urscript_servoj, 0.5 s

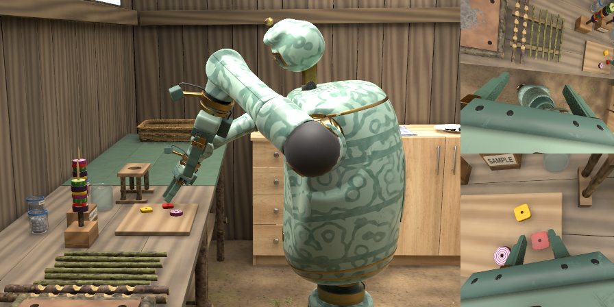R joints 88 78 -99 105 -121 42 9, 539 -402 54, 55 17 -82, 29 -96 0, 45. L joints -9 96 59 139 -99 105 22, 350 285 327, 37 -23 -90, -8 -97 21, 110. Torso joints 271. Base. Camera 180 1533 586, 7 -98 -19, -100 -7 -1
servoj([1.5379, 1.3653, -1.7330, 1.8413, -2.1202, 0.7318, 0.1595]) # right
rq_move(152) # right
servoj([-0.1537, 1.6775, 1.0320, 2.4238, -1.7321, 1.8374, 0.3842]) # left
rq_move(0) # left
set_torso([0.271])
set_base([0.000, 0.000, 0.0000])

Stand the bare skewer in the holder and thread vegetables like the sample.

servoj([1.4921, 1.3412, -1.7407, 1.8089, -2.1417, 0.6747, 0.1963]) # right
rq_move(151) # right
